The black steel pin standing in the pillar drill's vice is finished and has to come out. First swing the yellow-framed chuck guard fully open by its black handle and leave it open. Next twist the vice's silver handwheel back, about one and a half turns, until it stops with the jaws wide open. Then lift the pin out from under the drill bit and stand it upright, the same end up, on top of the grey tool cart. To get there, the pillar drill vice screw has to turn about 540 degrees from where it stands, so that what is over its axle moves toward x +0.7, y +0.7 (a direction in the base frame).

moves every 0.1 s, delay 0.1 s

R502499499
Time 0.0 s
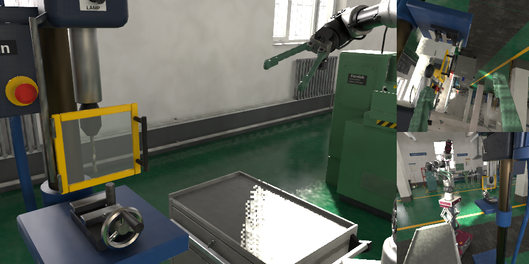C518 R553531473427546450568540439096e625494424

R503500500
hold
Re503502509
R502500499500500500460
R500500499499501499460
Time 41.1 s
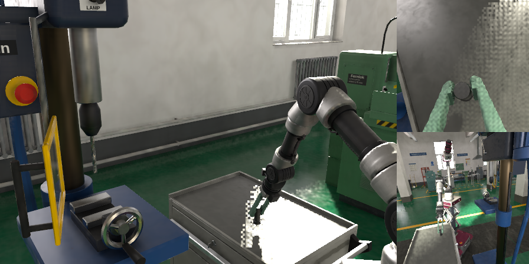C518 R558679560481587546592499538025e591546488

R502503500e481511498
Re483508497
R502498500
hold
R502499500
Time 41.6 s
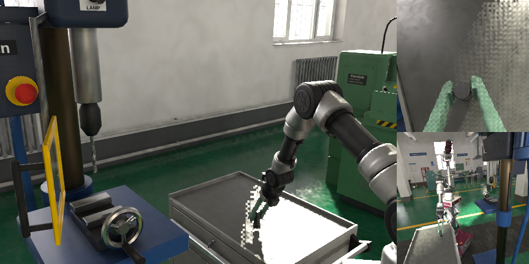C518 R558682560481587547592499538024e590548489

R502502500
R502504500
R502505499
R502505499
R502505499
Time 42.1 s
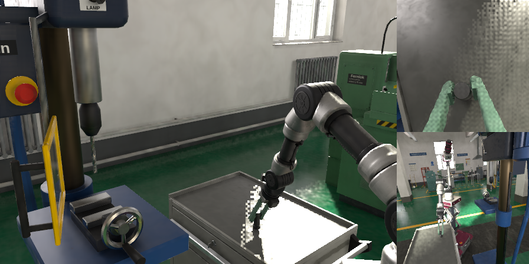C518 R558684560481586547592499538024e589550490

R502504500
R501498499
hold
R502498500
hold
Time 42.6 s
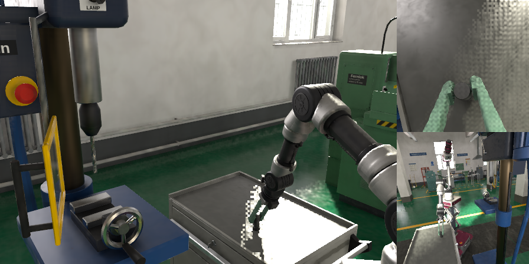C518 R558685560481587547592499538024e589550490

hold
hold
R502499500500500500531
R502499500500500501500
R502499499
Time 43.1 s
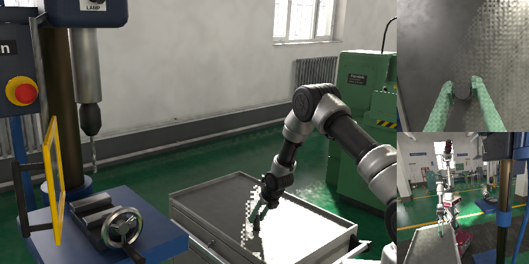C518 R558685560481586547592499538033e589550490

R503495497
R504489494
R506480490
R508473486
R508466485499500500500
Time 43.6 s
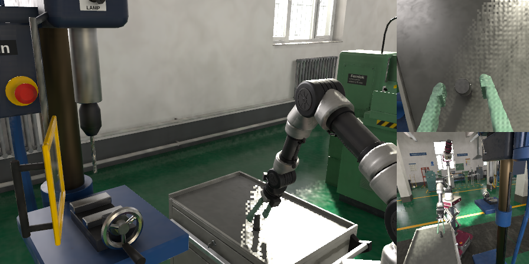C518 R559680557481586547592500538056e591545488

R508462484
R509461484
R508465485
R506473490
R505484494
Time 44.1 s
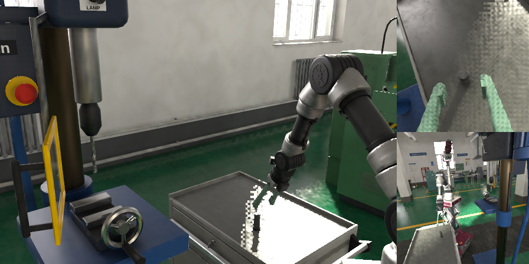C518 R563660549481586547592500538056e596528477

R503493498
R502497500
R502499500
hold
hold
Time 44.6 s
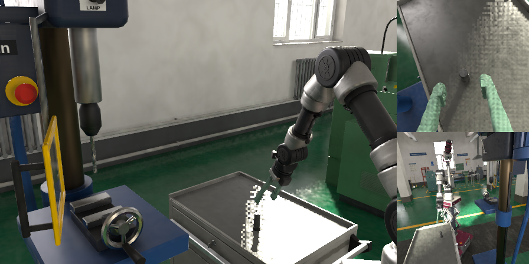C518 R563656547481587546592500538056e598524474

hold
R502501501
hold
R502501500
hold
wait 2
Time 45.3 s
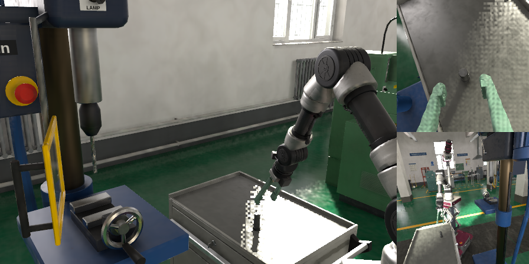C518 R563657547481587546592500538056e598524474

hold
hold
hold
hold
hold
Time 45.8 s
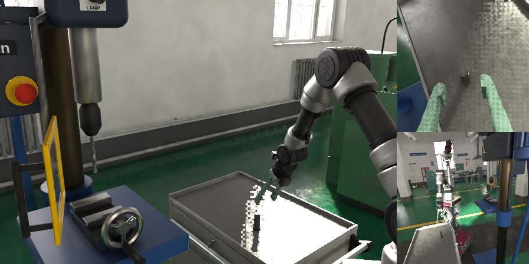C518 R563657547481587546592500538056e598524474

hold
hold
hold
hold
hold
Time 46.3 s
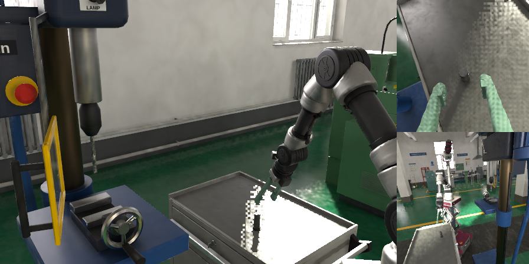C518 R563657547481587546592500538056e598524474

hold
hold
hold
hold
hold
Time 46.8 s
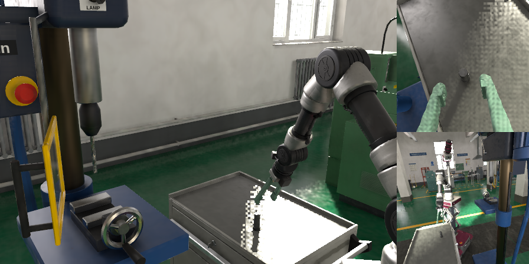C518 R563657547481587546592500538056e598524474

done
